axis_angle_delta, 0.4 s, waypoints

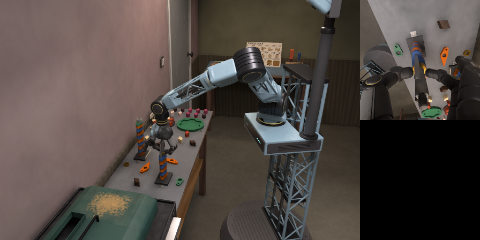R 676 93 177, 2 -11 -99, 82 -56 8, 26, tips 0 -27 158, 30 95 177, 0 22 160, -30 95 176. Base. Camera 708 1483 1017, -8 -90 -43, -99 10 -2

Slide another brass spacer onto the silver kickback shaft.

position: 0.0 0.0 -0.8; rotation: 0.24 -0.95 0.21 0.2; gripper: 1.1; thumb: 0.0 1.0 -0.5; index: 0.0 0.0 0.0; middle: 0.0 -1.5 -0.7; ring: 0.0 0.0 0.0
base: 0.0 0.0 0.0
